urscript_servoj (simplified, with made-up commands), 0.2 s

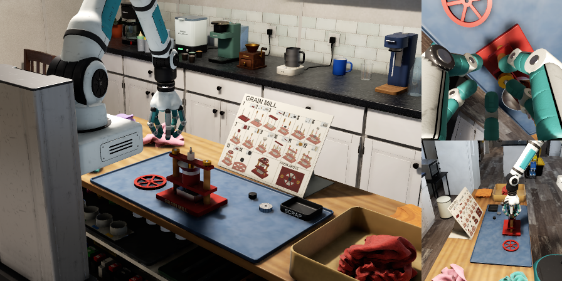R joints -19 33 112 0 35 113, 526 159 219, 0 0 -100, -9 -100 0, 39, tips 0 -30 146, 25 -8 146, 15 21 146, -16 21 146, -25 -8 145. Torso joints 880. Base. Camera -710 -1021 804, 73 59 -34, 63 -78 0
servoj([-0.3252, 0.5804, 1.9516, 0.0067, 0.6061, 1.9764])
rq_move(192)
set_thumb([0.000, -0.030, 0.146])
set_index([0.025, -0.008, 0.146])
set_middle([0.015, 0.021, 0.146])
set_ring([-0.016, 0.021, 0.146])
set_little([-0.025, -0.008, 0.145])
set_torso([0.880])
set_base([0.000, 0.000, 0.0000])

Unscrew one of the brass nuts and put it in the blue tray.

servoj([-0.2720, 0.5685, 1.9848, 0.0049, 0.5869, 2.1622])
rq_move(191)
set_thumb([0.000, -0.028, 0.146])
set_index([0.025, -0.009, 0.146])
set_middle([0.016, 0.022, 0.146])
set_ring([-0.016, 0.022, 0.146])
set_little([-0.026, -0.008, 0.146])
